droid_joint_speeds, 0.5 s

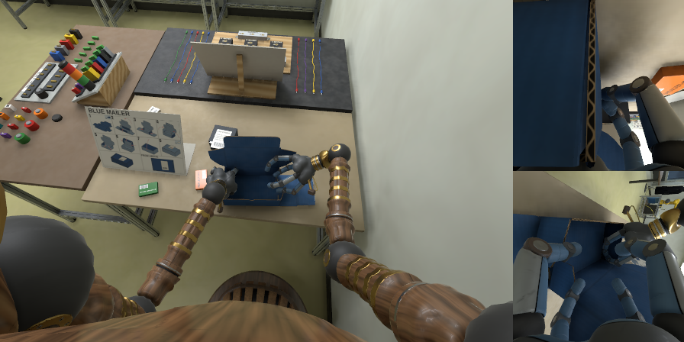R joints -19 16 23 69 48 -102 -62, 583 12 115, -22 81 -54, 55 56 62, 84, tips 0 -52 179, 52 0 179, 0 51 179, -52 0 179. L joints -38 -16 25 99 -11 -47 -19, 603 235 32, 65 7 -76, -60 66 -45, 13, tips 0 17 170, 13 -5 169, 1 -16 168, -13 6 168. Torso joints 571. Base. Camera 96 11 1019, 49 8 -87, 16 -99 0

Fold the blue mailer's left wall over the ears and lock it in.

[0.00, 0.00, 0.00, 0.00, 0.00, 0.00, 0.00, 0.57, 0.000, 0.000, 0.000, 0.000, 0.000, 0.000, 0.000, 0.000, 0.000, 0.000, 0.000, 0.000, 0.00, 0.00, 0.00, 0.00, 0.00, 0.00, 0.00, 0.77, 0.000, 0.042, 0.015, 0.040, 0.006, 0.015, -0.001, -0.034, 0.016, -0.042, -0.009, 0.018, 0.001, 0.000, 0.000, 0.000]
